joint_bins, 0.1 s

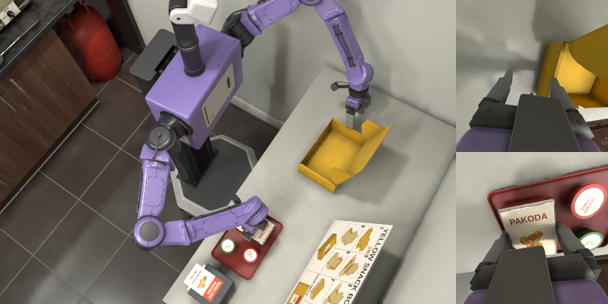R joints 92 71 70 121 -74 -88 82, 412 -280 30, 0 0 -100, -8 -100 0, 94. L joints 134 32 13 99 -21 -33 11, 555 269 77, 22 -24 -94, -13 -97 22, 78. Torso joints 777. Base. Camera 607 -582 1531, -26 31 -91, 87 50 -8

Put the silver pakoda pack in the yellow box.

128 128 128 128 128 128 128 247 128 128 128 128 128 128 128 211 128 128 128 128
